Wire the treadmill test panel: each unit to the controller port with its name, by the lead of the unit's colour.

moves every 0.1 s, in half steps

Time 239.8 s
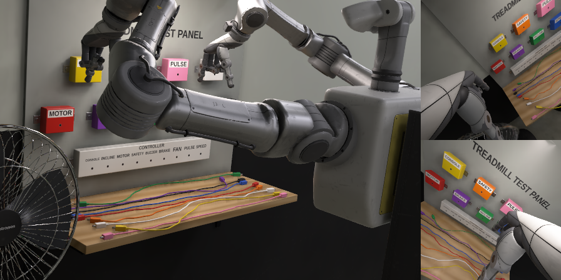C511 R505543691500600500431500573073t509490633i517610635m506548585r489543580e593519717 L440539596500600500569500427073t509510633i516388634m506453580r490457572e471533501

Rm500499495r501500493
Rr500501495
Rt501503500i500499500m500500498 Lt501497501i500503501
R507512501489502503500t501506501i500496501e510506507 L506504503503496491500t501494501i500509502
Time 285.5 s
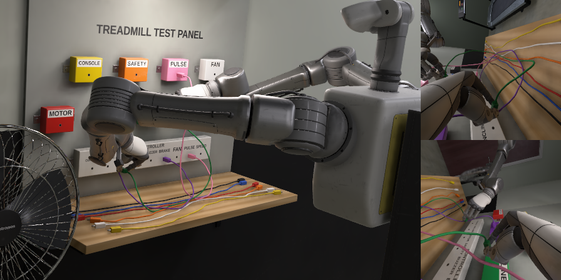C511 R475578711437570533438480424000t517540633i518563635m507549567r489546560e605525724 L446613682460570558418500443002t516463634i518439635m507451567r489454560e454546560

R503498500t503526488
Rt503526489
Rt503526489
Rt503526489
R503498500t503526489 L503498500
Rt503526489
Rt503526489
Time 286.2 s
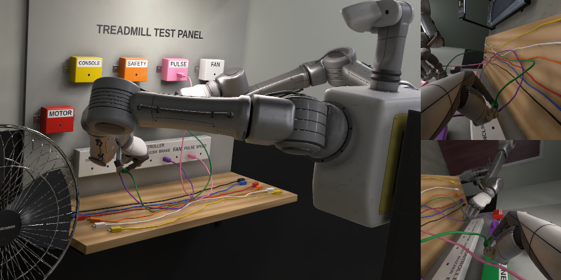C511 R474578712437570534438480424000t517540633i518563635m507549567r489546560e605526724 L446613682459570559418500443002t516463634i518439635m507451567r489454560e454546559

Rt503526488 L503498500
Rt503526488
R501498501t503526489 L501498501
R495500509t503526489 L493500507500496500500
R488502519t503526489 L483502515500494500500
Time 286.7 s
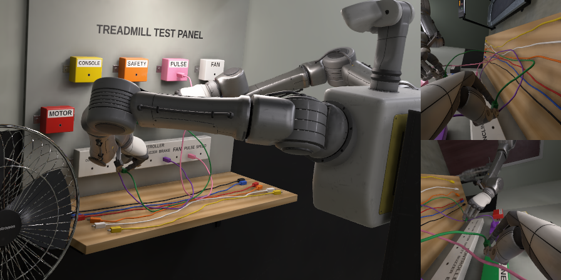C511 R474579712437570534438480424000t517540633i518563635m507549567r489546560e604526724 L445613683459570558418500442002t516463634i518439635m507451567r489454560e454546560

R482502525500502500500t503527488i504474488 L477504522500492500500
R480502527t503527488 L475504523500492500500
R482502525t503527488 L479502519
R486500517t503527488 L482498516
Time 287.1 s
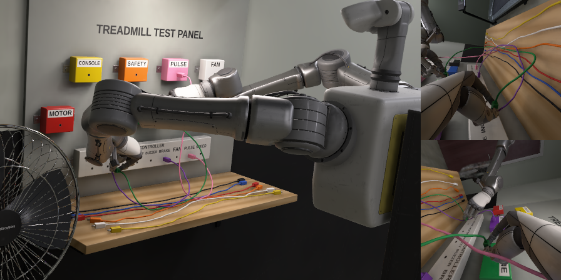C511 R469580718437570534437480425000t517540633i519563635m507549567r489546560e600528723 L440614687457571556421500439002t516463634i518439635m507451567r489454560e455548565

R490496513t503527488 L489498514500498503500
R492496509t503527488 L493496510t501487496i501513495
R493498510t503527488 L493496507t501487496
R495498509t503527488 L492498509t501487496
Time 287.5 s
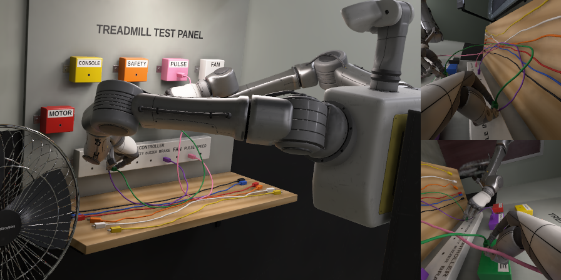C511 R467580720437570534437480425000t517540633i519563635m507549567r489546560e598529722 L437614690455570556422499438002t516464634i517439635m507451567r489454560e455549568

R495500509t503527488 L490502513t501487496
R495500509t503527488 L486504517500500500500t501485495i502514495
R490504513t503527488 L481506520t502482494i503517494
R485506516t503527488 L479506522t502480493i504520492
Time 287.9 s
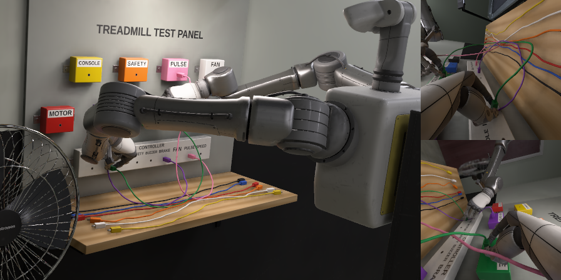C511 R466579721437570534437480425000t517540633i519563635m507549567r489546560e596530721 L435614692456570556422500438001t517462633i517438635m507451567r489454560e456550571

R481508520t503527488 L484506517t502478492i504523490
R481508523t503527488 Lt502476491i503526488
Rt503527488 Lt503475489i501529485
Rt503527488 Lt502474489
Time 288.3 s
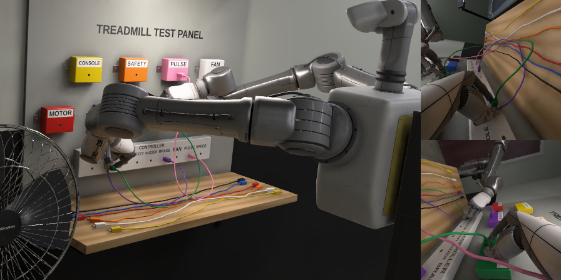C511 R465579722437570534438480424000t517541633i520563635m507549567r489546560e594531720 L435614692456570555422500438000t517461633i519438636m507451567r489454560e456551573

R484508517t503526489 Lt503474490
Rt503526489 Lt503474490i505529486
Rt503526488 L488506516t503474489
Rt503526489 Lt503474489
Rt503529487i503472486 Lt503472488i506531484
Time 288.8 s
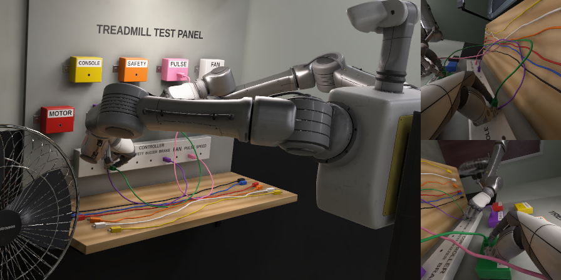C511 R465580722437570534438480424000t517541633i519563634m507549567r489546560e594531720 L435614692456570555422499438000t517461633i518438635m507451567r489454560e456551573

R484510520t504535483i504466482 L486508517t504466483i507537479
R482512522t504536482i505465481 L485510519t504465483
R479512522t505536482 L484510520t504465483i507538478
R478514523t505536482 L481512523t504465483i507538478
R478512526t504536481 L479510525t504465483
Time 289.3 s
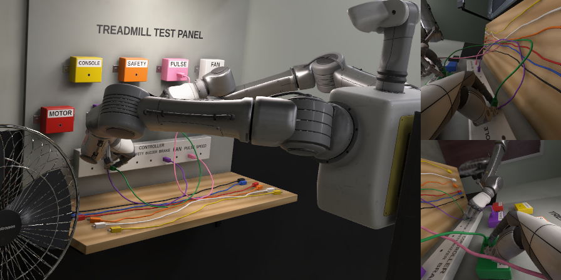C511 R465580722437570534438480424000t517541633i518563634m507549567r489546560e593532720 L434615692455570556422499438000t517460632i518438636m507451567r489454560e456552573

R475510526t504536481 L479508525t504465483
Rt504536482 L478508526t504465483
R477510525t504535482 Lt504465483
Rt504535482 Lt504466483
Rt504536482 Lt504466483
Rt504534483i506466482 L479508525t504467484i507537479
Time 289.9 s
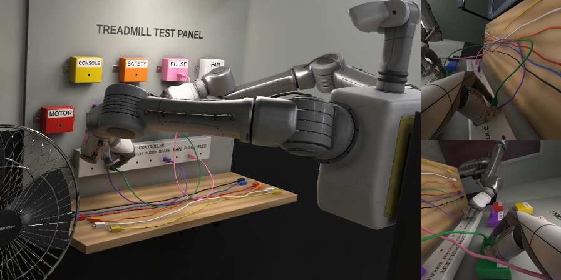C511 R465580722437570534438480424000t517541633i518563634m507549567r489546560e593532720 L434615692456571555422500438000t517459632i518437636m507451567r489454560e456552574

R482508519t504532485i505468484 L486506520t503469486i506536481
R492506512t503530486i505470485 L493504513t503471487i506534482
R499502504t503529487i505471486 L500502506t503472488i506533484
R504498498t503528487 L506498500t503472488i506532484
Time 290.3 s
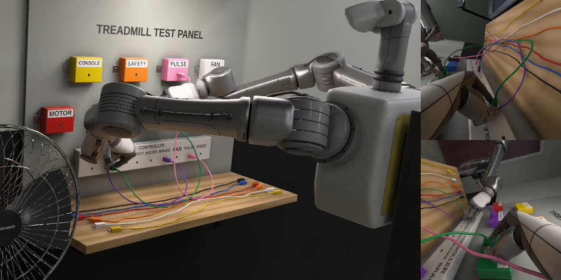C511 R465580722437570534437480425000t517541633i517563634m507549567r489546560e595531721 L435615692455570555422500438000t517461633i517438636m507451567r489454560e456551572

R506498497t503528488i505472487 L507496498t503472488
Rt503528488 Lt503472488i506531485
Rt503527488i505473488 Lt503472488
Rt503527488 Lt503472488i506530485
